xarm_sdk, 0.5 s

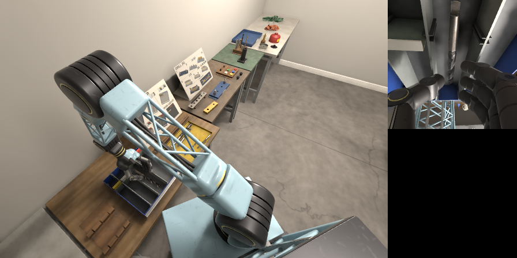R 468 304 80, -34 -35 -87, 62 -78 6, 26, tips 0 -26 176, 30 22 177, 0 24 178, -30 24 178. Camera 11 176 942, 59 -23 -78, -36 -93 0
arm.set_servo_cartesian([468.1, 303.8, 79.7, 175.8, 28.9, 36.4])
arm.set_gripper_position(147)
arm.move_thumb(0.0, -25.9, 175.9)
arm.move_index(30.3, 22.4, 177.3)
arm.move_middle(0.0, 23.7, 177.6)
arm.move_ring(-30.3, 23.6, 177.6)

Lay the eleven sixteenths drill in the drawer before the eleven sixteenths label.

arm.set_servo_cartesian([470.9, 299.2, 110.3, 176.4, 29.0, 37.5])
arm.set_gripper_position(150)
arm.move_thumb(0.0, -26.4, 176.1)
arm.move_index(30.3, 25.9, 178.7)
arm.move_middle(0.0, 23.9, 177.6)
arm.move_ring(-30.3, 23.8, 177.6)
